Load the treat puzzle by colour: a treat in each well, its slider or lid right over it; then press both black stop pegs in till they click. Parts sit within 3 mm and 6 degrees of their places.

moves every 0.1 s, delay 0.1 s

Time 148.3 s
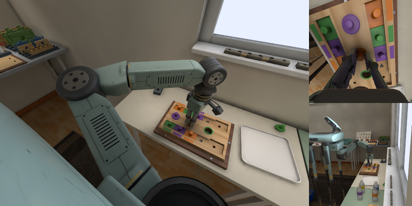C547 R542615328500600500574500568023e453556311

hold
hold
R500490500500500500504
R502481500
R509479499500503501500
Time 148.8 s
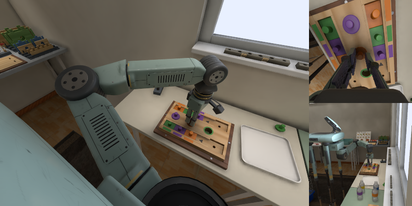C547 R542613328500600500574500568025e453555311

R520482499501506501500
R535490499502510501500
R548497499502513502500
R553501499502515502500
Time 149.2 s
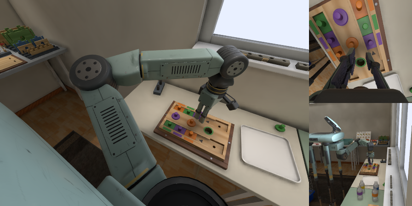C547 R551606328499600502579500561027e462551316

R554501499502516501500
R553500498503515500500
R554500498503515500500
R554500499503515501500
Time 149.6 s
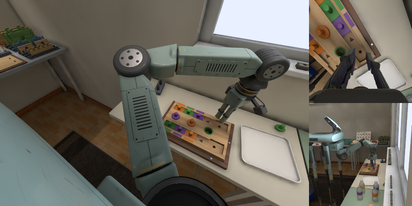C547 R577607326497600506592500539027e486549325

R553500499503515500500
R553500498503516500500
R554500498503516500500
R554501499503515499500
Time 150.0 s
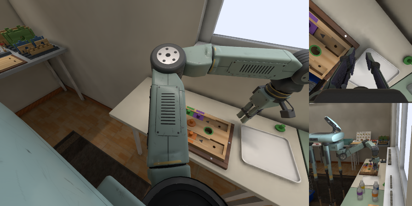C547 R600606325497599510599501517027e509549328

R554501499503515499500
R554500499503516499500
R554500499504516499500
R554501499504516499500
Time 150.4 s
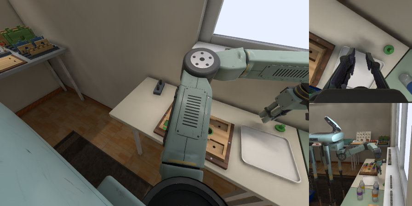C547 R624606324500599514600501494027e531551326

R551502500503515499500
R544507500503513499500
R534515500503510498500
R520520501502506498500
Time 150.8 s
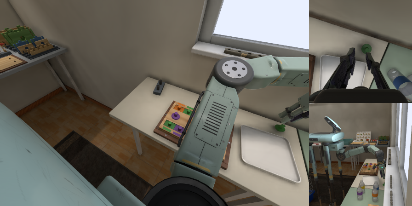C547 R644608323504598518596501473027e550554319

R509521501
R502514501
R500505501
hold
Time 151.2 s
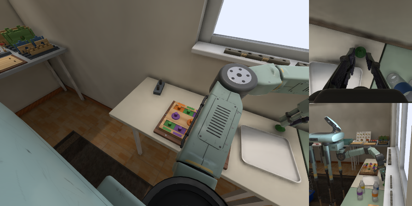C547 R648615323506598518595500470027e554558317

hold
R500507501
R500514501
R501515501
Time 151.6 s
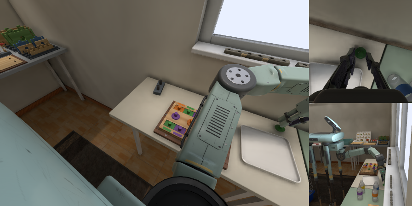C547 R648617323506598518595500470027e554559318

R501512500
R500507499
R499504500500500500480
R500503500
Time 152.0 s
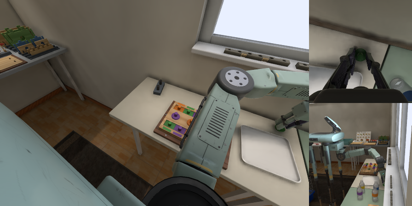C547 R648621323506598519595500470027e554561318

hold
hold
hold
hold
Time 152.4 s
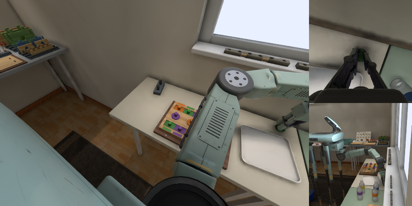C547 R648622323506598519595500470014e554562318

R500494500
R499486500
R494474500
R486465499
